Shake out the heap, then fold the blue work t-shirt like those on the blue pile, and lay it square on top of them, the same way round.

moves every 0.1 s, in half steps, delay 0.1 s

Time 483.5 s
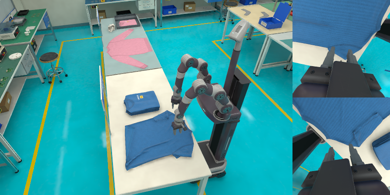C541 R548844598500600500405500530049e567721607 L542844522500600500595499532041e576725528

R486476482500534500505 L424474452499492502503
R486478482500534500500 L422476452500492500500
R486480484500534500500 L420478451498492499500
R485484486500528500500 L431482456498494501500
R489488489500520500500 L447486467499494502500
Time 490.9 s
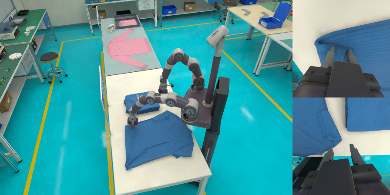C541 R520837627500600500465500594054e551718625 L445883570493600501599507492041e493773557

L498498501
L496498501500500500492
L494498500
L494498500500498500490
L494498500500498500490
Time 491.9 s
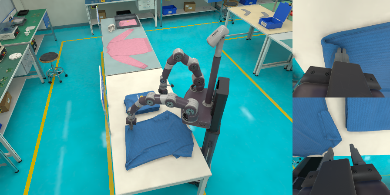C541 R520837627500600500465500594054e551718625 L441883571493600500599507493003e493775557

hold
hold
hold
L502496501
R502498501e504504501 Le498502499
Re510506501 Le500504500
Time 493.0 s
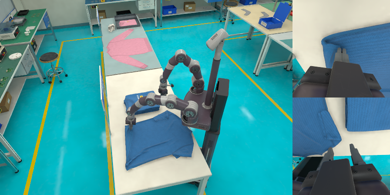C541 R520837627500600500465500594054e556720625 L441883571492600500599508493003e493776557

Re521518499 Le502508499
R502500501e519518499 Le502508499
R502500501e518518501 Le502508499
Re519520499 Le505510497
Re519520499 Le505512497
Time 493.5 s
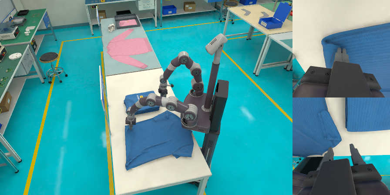C541 R520837627500600500465500594054e562725625 L440883571492600500599508493003e494778556

R502500501e515518500 L502500499e503510497
hold
L502498501
hold
hold
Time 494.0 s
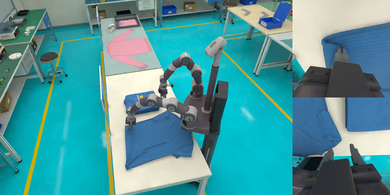C541 R520837627500600500466500594054e566728625 L441883571493600500599507493003e495779556

hold
L498488501501500502500
L493474502501498504500
L487462503500496506500
L481460503502494509500
L470462502501492511500
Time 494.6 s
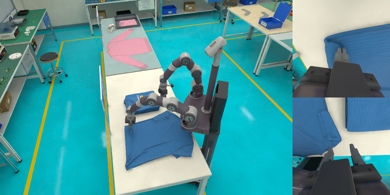C541 R520837627500600500466500594054e565728625 L439879571490599501599510494003e496776556

L461470500501490513500
L454474500499490512500
L452480501499488512500
L452486499500488515500
L451494497500488516500
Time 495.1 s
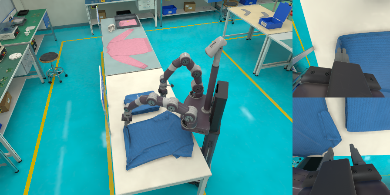C541 R520837627500600500466500594054e565728625 L428871571480598499598520503003e495776556

L452502495500488516500
L452512495498488516500
L452516495498490516500
L454518496498490516500
L458522495498488516500
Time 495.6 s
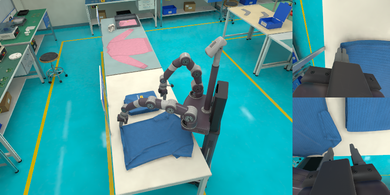C541 R520837627500600500466500594054e565728625 L415873570468595495594532513003e493786556

L462528494498488516500
L470526496498490514500
L480520497499492510500
L490510499
hold
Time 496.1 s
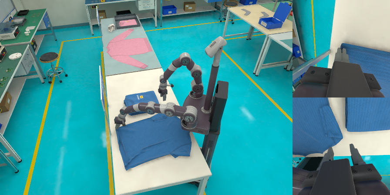C541 R520837627500600500466500594054e565728625 L405880569459590490588543521003e491801557

hold
hold
hold
hold
L504498499
hold
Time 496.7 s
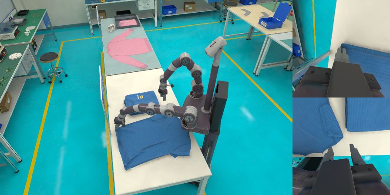C541 R520837627500600500466500594054e565728625 L405880569458590490588543521003e491803557

R502498499 L504496499
hold
hold
hold
L501496498500498500514
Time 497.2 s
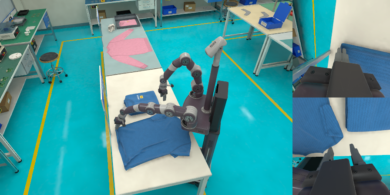C541 R520837627500600500466500594054e565728625 L405880569458590490588543521003e491802557

L499488498500500500525
L504466501501502496500
L512444503502504492503
L520438501507498489500
L525446501509488490500
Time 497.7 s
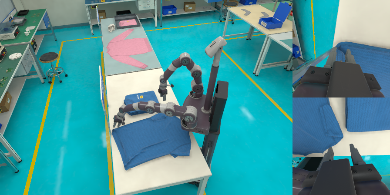C541 R520837627500600500466500594054e565728625 L405872569461592492589540520031e491798556

L527458499513478491500
L527468499514474494504
L528472497516472494500
L528474497516470494500
L528474497514470494500
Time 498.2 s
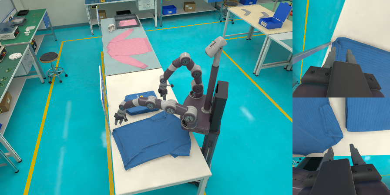C541 R520837627500600500466500594054e565728625 L412863569468595496585530544035e492783555

L528476495514470494504
L530478496516470494500
L530480498516472496500
L528478497514472495500
L528480497514472494503
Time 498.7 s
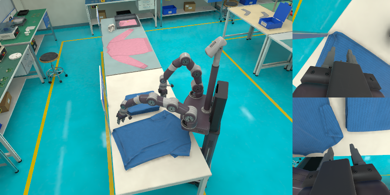C541 R520837627500600500466500594054e565728625 L419857568472596501570519569039e495772553

L528482495516470494500
L528484495516470494500
L531484494514472494500
L528484495514472495503
L526488495511476497500
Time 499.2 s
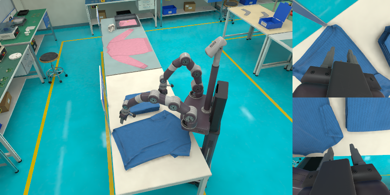C541 R520837627500600500466500594054e565728625 L426853567476597508550506587045e499764550

L519492497509482496500
L511494499
hold
hold
R503510490 L491504502501492502500
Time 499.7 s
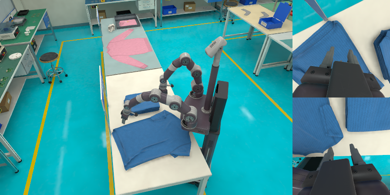C541 R520837627500600500466500594054e565728625 L429852566477597510540500592045e501760548

R502524476502502501497 L480508505503484505500
R501536465502504501500 L468514510504478509500
R501544459502506501500 L459518512505472512500
R501550457501506502500 L458522511505468512500
R501550457501504502496 L459522512505468514500
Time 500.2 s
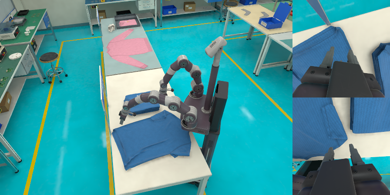C541 R519846619500600502469498595051e560731621 L421856568469595508522499598045e498765550

R503548459501504502500 L462524510505468514500
R504548462502504501500 L464524509505468514500
R503548466504506501500 L467526508505468514500
R502548469503506503496 L469526508505468514500
R502548471501504502500 L471528507505468514500
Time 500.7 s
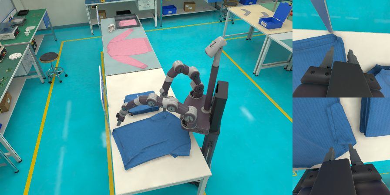C541 R519859609499600505473495596043e551739613 L411863571457590501493496600045e495776554

R502548476501504502500 L475528508505470512500
R503548482501504502500 L481532507502472509500
R503548488 L489536503496476505500
R504548495500502500500 L495542503491484502500
R502546499 L499544502488488497500
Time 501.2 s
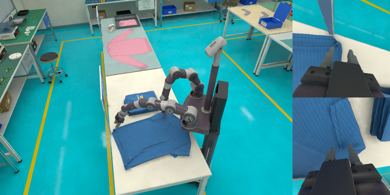C541 R519873604498600507476493597043e544749607 L405873572452587490469494595045e493790558

R502538501 L502538501491490495500
R502528501 L504528499492494498500
R504516501 L506514500496498499500
R504504501
hold
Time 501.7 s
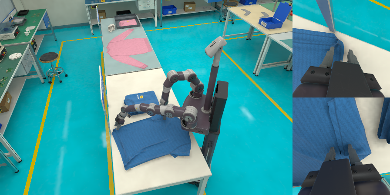C541 R519881604499600507476493597043e540757605 L405881572456588481463501593045e493809561

hold
hold
hold
R502502501 L504502501
R501506502 L504506501
R501508502 L504510499
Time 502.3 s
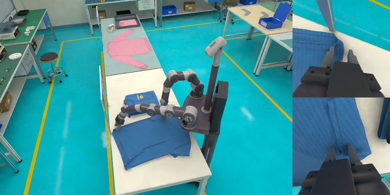C541 R519881604498600507476493597043e540757605 L405881572456588482464501593045e494810561

R501508502 L504508499e502512501
Re490504499 Le499502502
R501500502500500500497
hold
hold
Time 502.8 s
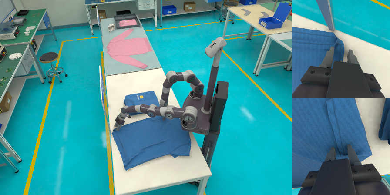C541 R519882604499600507476493597040e538758605 L405883572456588482464501593045e494813561

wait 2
L504500499
R504500501500500500503
hold
R502498501499500502497 L506498500
hold
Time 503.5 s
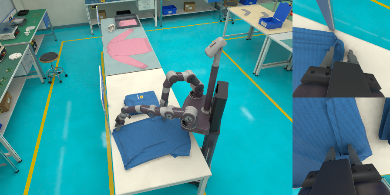C541 R519883604499600507476493597042e538758605 L405883572456588482464501593045e494814561

R502500501500500500500
hold
hold
hold
R502498501500500500503 L504500499
Le502528499
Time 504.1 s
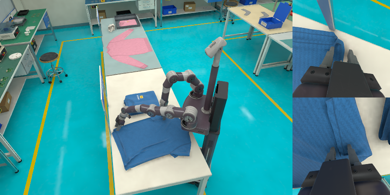C541 R519883604498600507476493597040e538759605 L406883572456588482464501593045e494812561

L504500499
R502500501500500500497
hold
hold
hold
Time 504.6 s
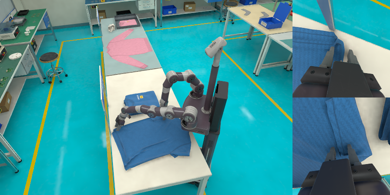C541 R519883604499600507476493597040e538758605 L405884572456588481464501593045e494815561

hold
hold
R502498499499500502503
hold
hold
R502500501500500500497
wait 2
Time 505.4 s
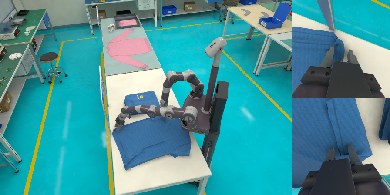C541 R519883604498600506476493597041e538758605 L405884572456588481464501593045e494815561

hold
hold
R501498504500500500490 L504500499500500500492
R500498506500500500490 L505500497500500500483e498490501
R502500509500500500493 L505498495e493476502
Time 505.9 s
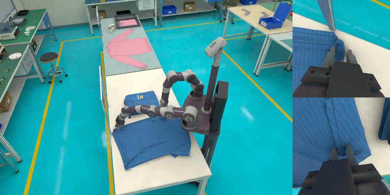C541 R519882605498600506476493597030e538758606 L406884572456588481464502593029e494815561

R502500509500500500490 L505498495500500500490e494472500
R500498508500500500490 L505498495
R500498506500500500490 L505498497500500500491
R500500506 L503498497
R500500508500500500495 L503498497502500501495
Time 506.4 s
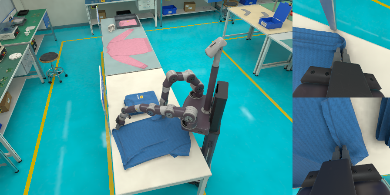C541 R519882606498600506476494597010e538758607 L406884571456588481464502593009e493809561

R500500508500500500495 L505498495
R502500509 L505498495
hold
hold
L502498499498500499490
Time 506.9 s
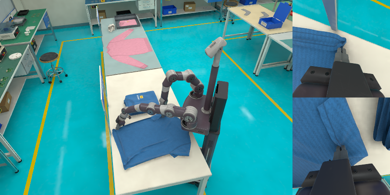C541 R518882608498600506476494597004e537758609 L406884570456588482464501593003e493806560

hold
L504498499499500502500
L504498499
hold
L502498501
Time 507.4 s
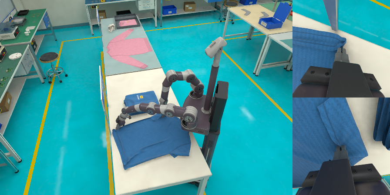C541 R518882608498600506476494597004e537758609 L406884570456588481463502593003e493806561

hold
R502498501 L504496499
R503488497498500499500 L505488497501500502500
R504474493497502497500 L508478494503500503500
R506460487493502496500 L511466491505500504500
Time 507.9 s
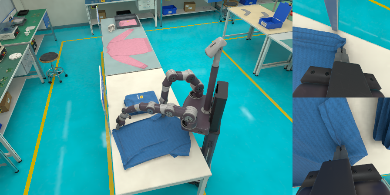C541 R518881608499600505477494597004e537757609 L407882570455587482463501593003e493804560

R507452481491502495500 L514460487507500506500
R508450479489504495500 L515458483509500506500
R508450477489504495500 L517462482509500506500
R509452474488504492500 L518468480507500504500
R511454468488504491500 L515474477506500502500
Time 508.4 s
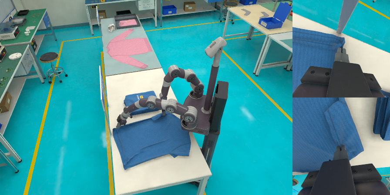C541 R520868603503600497479504598004e542747610 L410873566450586488464492593003e494785557

R511456461487504488500 L514478473506500500500
R511458459487504488500 L515480469
R514460458489504489500 L515482467504500499500
R516464457488506491500 L515486467505500497500
R517474455486506490500 L514492462505500497500
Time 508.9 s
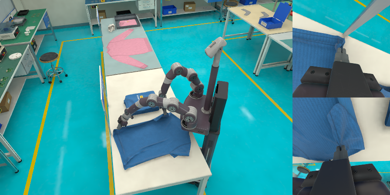C541 R523857592513598486484516597004e548741609 L413868558450586492464487592003e495775552

R515482454485504488500 L513498460507500496500
R513490454481504486500 L514508456508502494500
R513496452478506488500 L513516454506502493500
R515500452480506488500 L513522454506502493500
R515502452480504488500 L514524458508502494500
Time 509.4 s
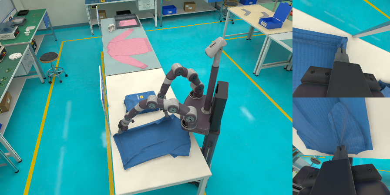C541 R527854579522593471491532594003e548741607 L417870547455589498464484592003e495771543

R515512454482504489500 L512526464508502494500
R514522458486504492500 L510530470507502496500
R513524466489502495500 L508528477505502497500
R509520474491502495500 L507522483504500499500
R506512487 L506512493
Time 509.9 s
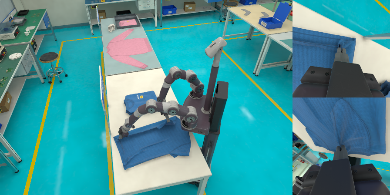C541 R529858568528587459496544590003e544747604 L419878538459591504464480591003e492775536

hold
hold
L502496501
hold
hold
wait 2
